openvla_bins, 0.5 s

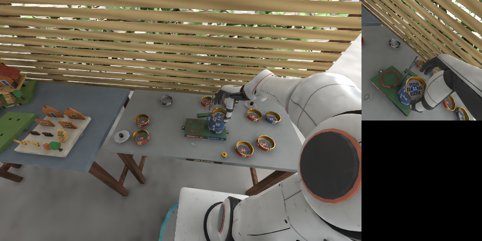R 217 -55 752, -10 64 76, -13 -77 62, 108, tips 21 1 177, 34 131 178, 9 131 178, -14 57 90, -30 55 80. Base. Camera 736, 0 -63 -77

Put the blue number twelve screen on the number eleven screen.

176 80 164 128 136 138 202 128 128 128 128 128 128 128 128 128 128 127 130 128 129 130 128 128 128
